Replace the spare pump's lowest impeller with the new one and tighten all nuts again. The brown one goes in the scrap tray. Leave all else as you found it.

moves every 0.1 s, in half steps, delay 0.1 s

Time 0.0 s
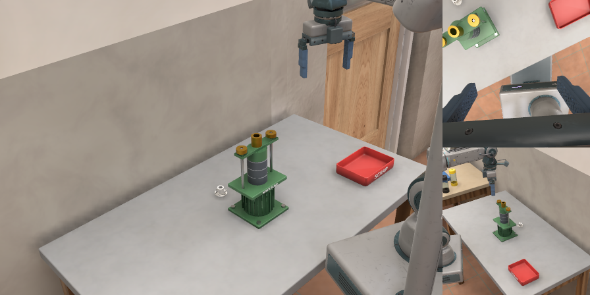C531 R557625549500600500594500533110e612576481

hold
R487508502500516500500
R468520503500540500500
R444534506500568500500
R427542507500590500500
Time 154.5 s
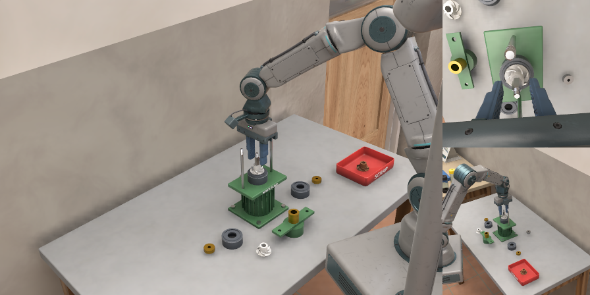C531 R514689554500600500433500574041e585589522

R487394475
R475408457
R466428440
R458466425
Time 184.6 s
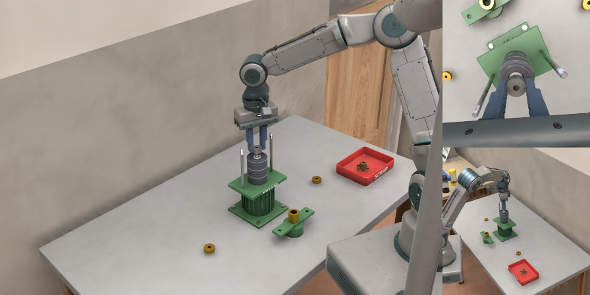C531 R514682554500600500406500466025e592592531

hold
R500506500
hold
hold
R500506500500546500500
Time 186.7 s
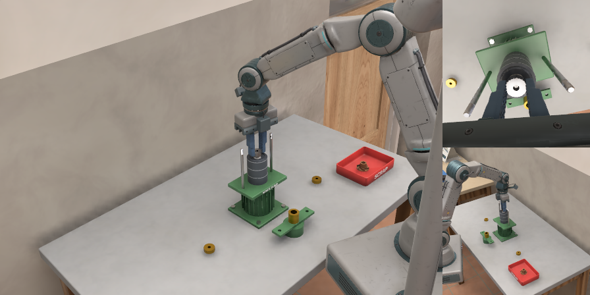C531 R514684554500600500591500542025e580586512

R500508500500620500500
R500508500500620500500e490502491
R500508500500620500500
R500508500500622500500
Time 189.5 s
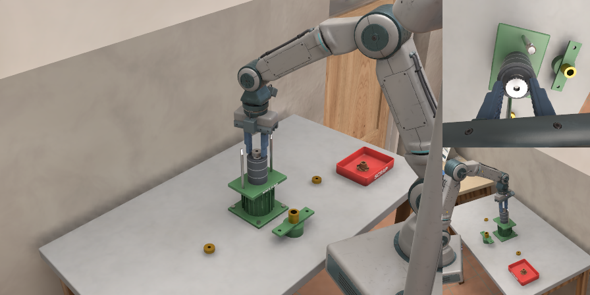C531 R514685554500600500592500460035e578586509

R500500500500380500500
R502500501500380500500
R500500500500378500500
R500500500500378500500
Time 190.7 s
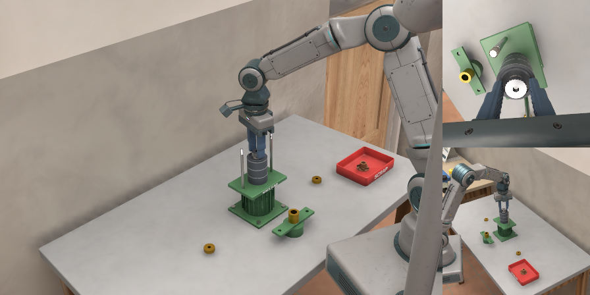C531 R514685554500600500444500583035e586589522

R502500501500428500500
R500500500499470502500
hold
R500500500500508500500
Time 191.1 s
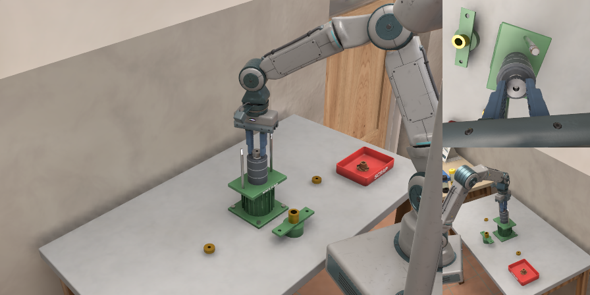C531 R514685554500600500409500542025e588590525

R500500500500548500500
R500500500500592500500
R500500500500616500500
R500500500500620500500
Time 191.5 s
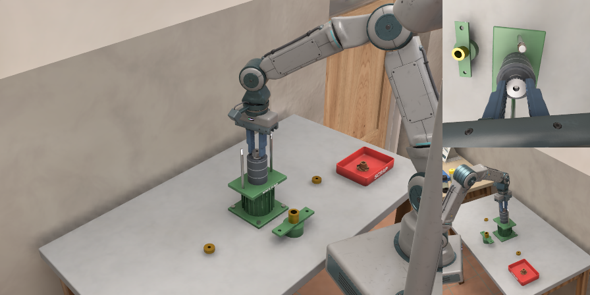C531 R514685554500600500427500569025e587589523

R500500500501620498500
R500500500501622498500
R500502500500622500500
R500502500500620500500
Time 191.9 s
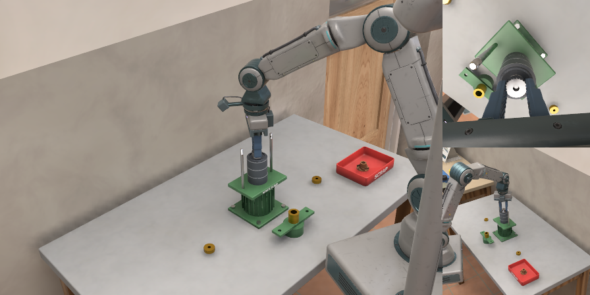C531 R514685554500600500504500600025e584587517

R500502500500620500500
R500502500500622500500
R500502500500622500500
R500502500500620500500
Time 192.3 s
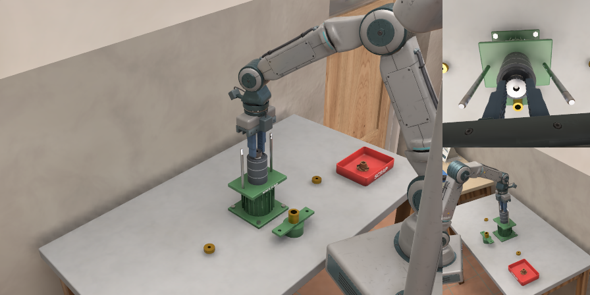C531 R514685554500600500578500562025e581587513

R500502500498620499500
R500502500498620499500
R500502500500622500500
R500502500500622500500
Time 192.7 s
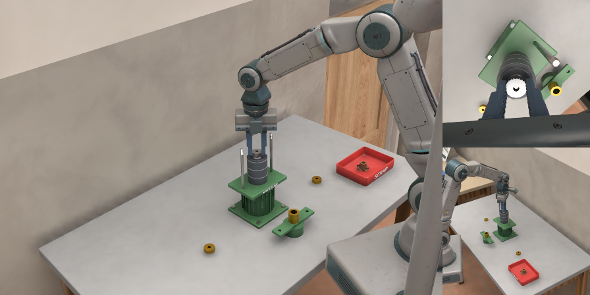C531 R514685554500600500598500482025e579586510

R500502500500620500500
R500502500500620500500
R500502500500620500500
R500502500500622500500
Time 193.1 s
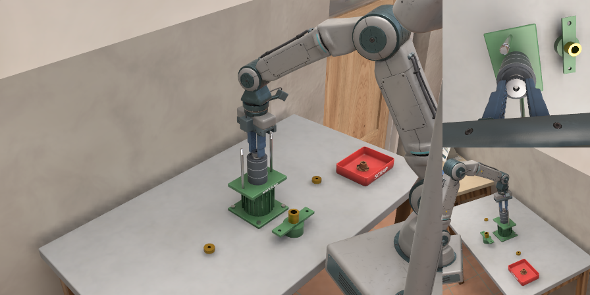C531 R514685554500600500551500414025e576586506

R500502500498622499500
R500502500498614499500
R500502500498572499500
R500502500500530500500
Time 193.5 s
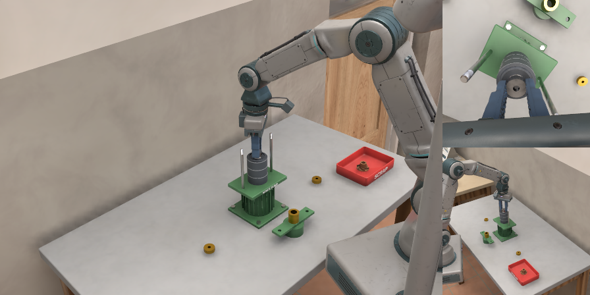C531 R514685554500600500469500405025e574586503

hold
hold
R500502500500498500510
hold
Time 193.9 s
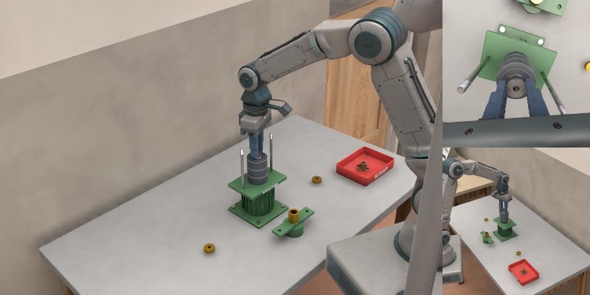C531 R514685554500600500457500410025e573586502

hold
hold
R500500500500492500500
R500500500500452500500
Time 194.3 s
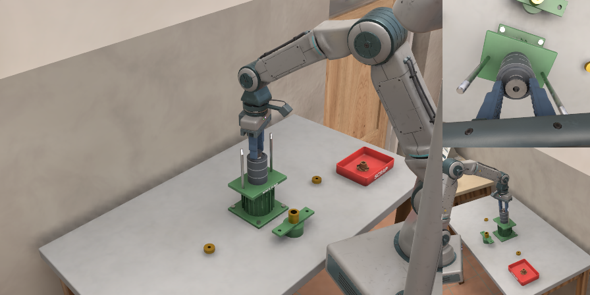C531 R514685554500600500458500409035e573586502

R500498500500408500500
R500498500500384500500e516498522
R500500500500380500500
R502500501500380500500
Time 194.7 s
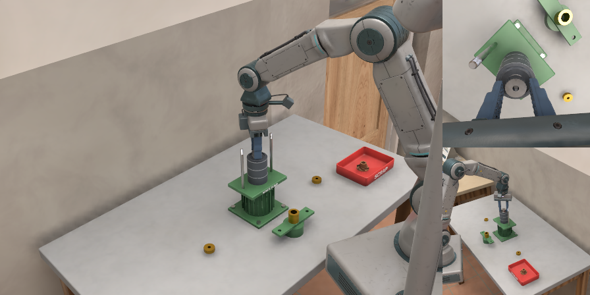C531 R514685554500600500520500402035e575586505

R500500500500380500500
R500500500500378500500
R500500500500378500500
R502500501500380500500
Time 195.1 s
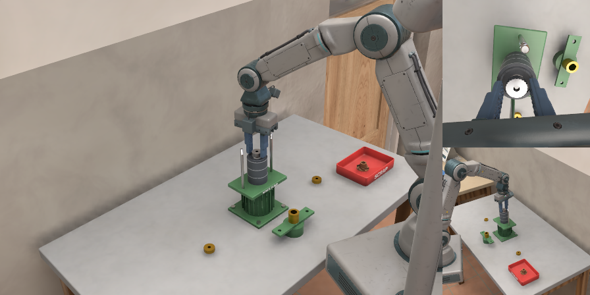C531 R514685554500600500587500451035e578586508

R502500501500380500500
R500500500500380500500
R500500500500378500500
R500498500500378500500
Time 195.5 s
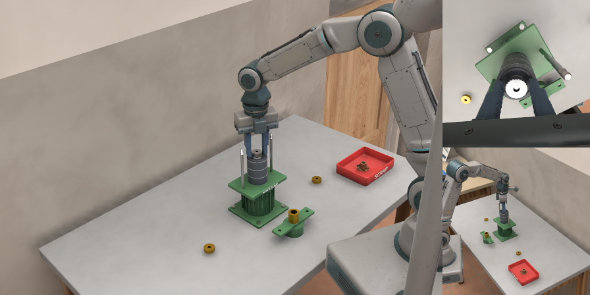C531 R514685554500600500594500533035e580587512

R500500500500380500500
R500500500500380500500
R500500500500380500500
R502500501500380500500
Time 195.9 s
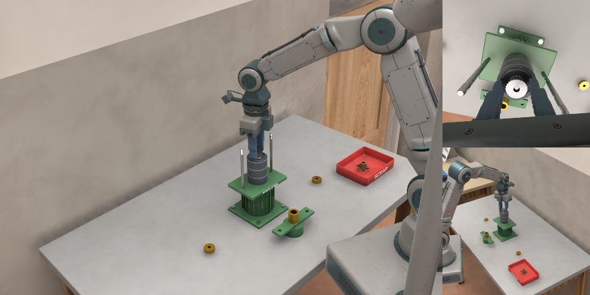C531 R514685554500600500537500593035e582587515

R500500500500378500500
R500500500500378500500
R500498500500380500500e518508530
R502500501500380500500
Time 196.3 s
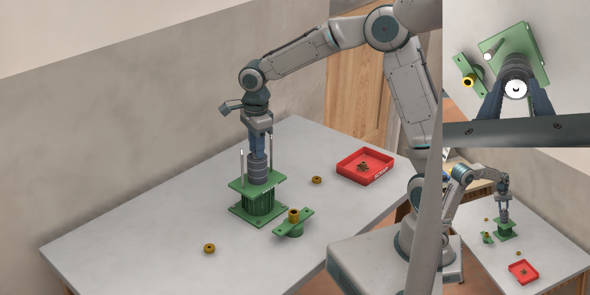C531 R514685554500600500453500588035e585588520

R502500501500388500465
R500500500500426500500
hold
hold
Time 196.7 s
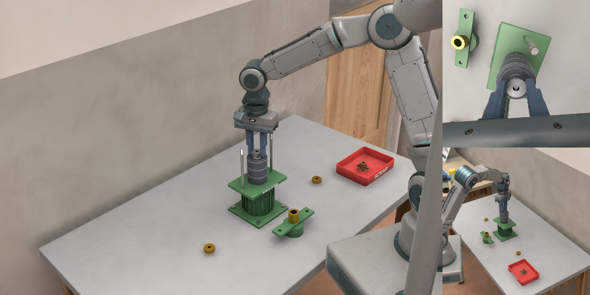C531 R514685554500600500410500543025e588590525

R500500500500508500500
R500500500500548500500
R500500500500592500500
R498500499500616500500
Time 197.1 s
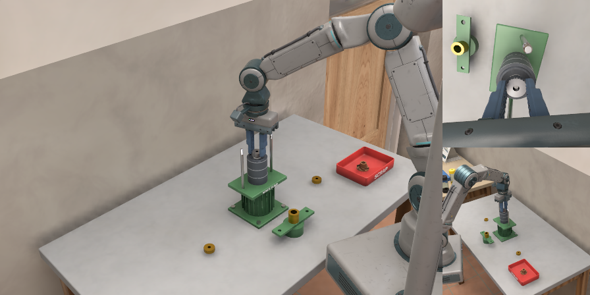C531 R514685554500600500421500561025e588590525

R498500499500620500500
R498500499500620500500
R498500499500620500500
R498500499500620500500
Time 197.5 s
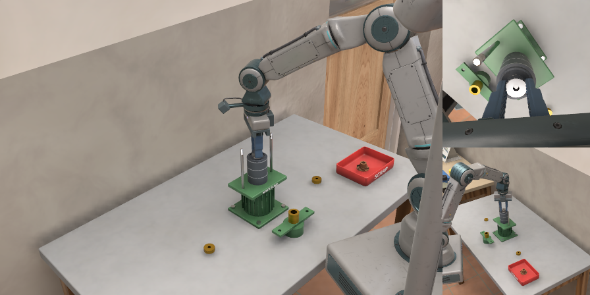C531 R514685554500600500493500600025e585588519

R498500499500622500500
R498500501500622500500
R498500501500620500500
R498500501500620500500
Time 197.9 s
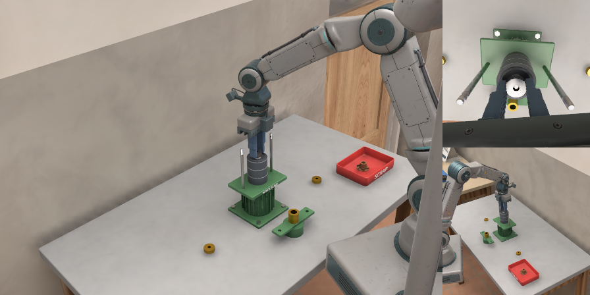C531 R514685554500600500571500570025e582587514

R499500502500622500500
R499500502500622500500
R499500502500620500500
R499500502500620500500
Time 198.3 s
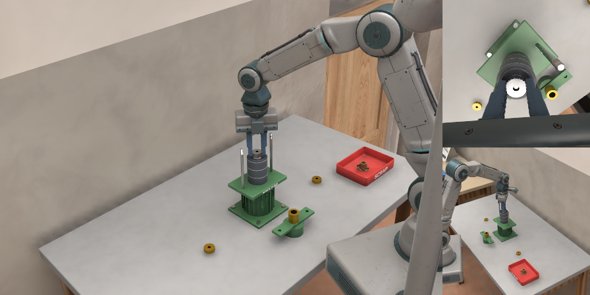C531 R514685554500600500600500492025e579586511

R500500500500622500500
R500500500500622500500
R500502500500620500500
R500502500500620500500
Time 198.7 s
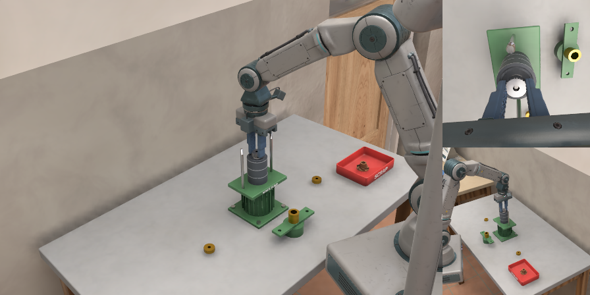C531 R514685554500600500559500420025e577586507

R500502500500622500500
R500502500498622499500
R500502500498612499500
R500502500500572500500
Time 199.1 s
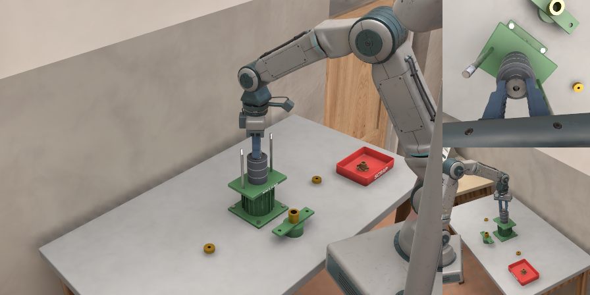C531 R514685554500600500478500402025e574586504

R500502500500530500500
hold
hold
R500502500500498500510
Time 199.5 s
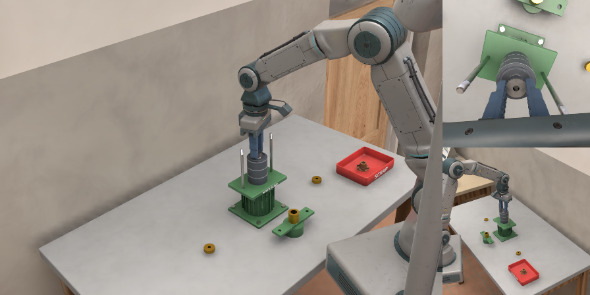C531 R514685554499600500457500410025e573586502

hold
R500500500
hold
R500498500500492500500
R500500500500454500500
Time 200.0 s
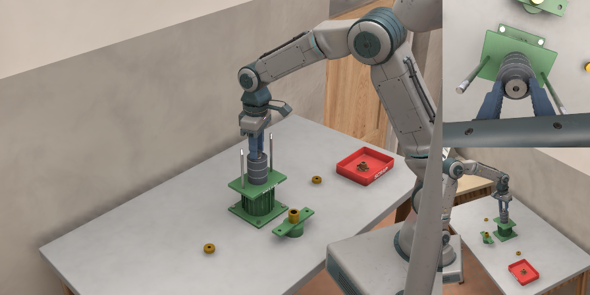C531 R514685554500600500458500409035e573586502

R500500500500410500500
R502500501500386500500
R502498501500382500500
R500500500500380500500
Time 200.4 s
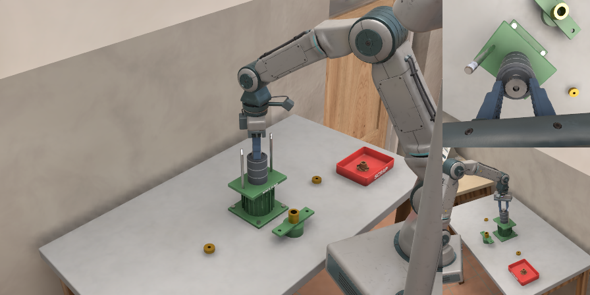C531 R514685554500600500508500400035e575586505

R500500500500380500500
R500500500500380500500
R500498500500382500500e516502522
R500500500500382500500
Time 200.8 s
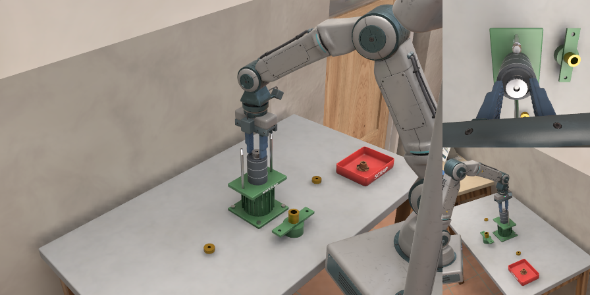C531 R514685554500600500580500440035e577586508

R502500501500380500500
R501500498500380500500
R500500500500380500500
R502500501500382500500
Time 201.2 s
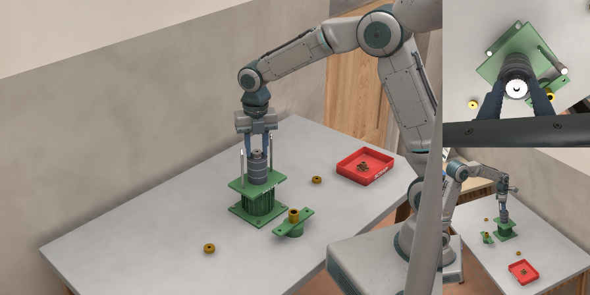C531 R514685554500600500598500520035e580587512

R502500501500382500500
R500500500500380500500
R500500500500380500500
R500500500500382500500
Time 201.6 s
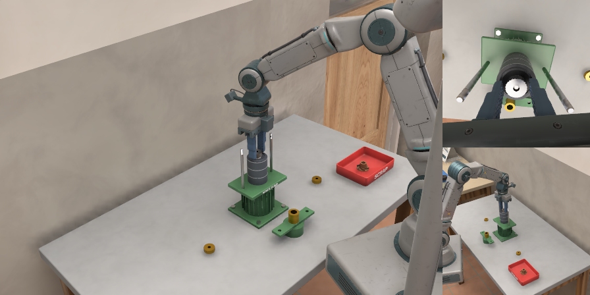C531 R514685554500600500550500587035e582587515

R500498500500382500500
R500500500500380500500
R499500502500380500500
R500500500500380500500
